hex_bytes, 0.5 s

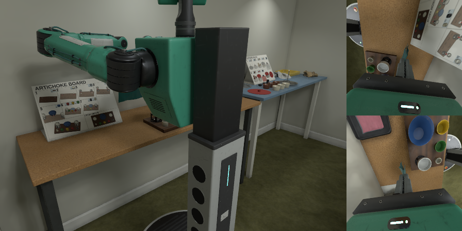R -148 260 1371, 1 100 0, 63 -1 -78, 2. L -291 261 1254, 0 100 1, -64 0 77, 2. Base. Camera 523, 0 35 94, 100 1 0

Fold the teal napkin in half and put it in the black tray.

810808804800800800FFF7EC7FD7FE800800800FFF80D0727FC
